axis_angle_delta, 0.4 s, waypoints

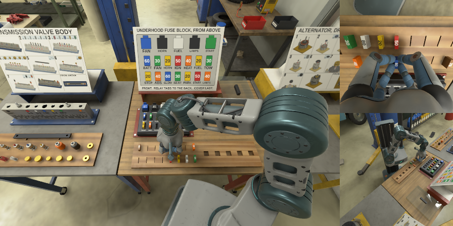R 236 324 43, 0 0 -100, 26 97 0, 14, tips 0 -17 157, 17 0 157, 0 17 157, -17 0 157. Base. Head 29 54. Camera 4 198 676, 51 28 -81, 48 -88 0

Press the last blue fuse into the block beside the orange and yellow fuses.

position: 0.0 0.1 1.2; gripper: 0.0; thumb: 0.0 1.2 -0.7; index: -2.0 0.0 -1.2; middle: 0.0 -1.8 -1.1; ring: 1.8 0.0 -1.0
base: 0.0 0.0 0.0
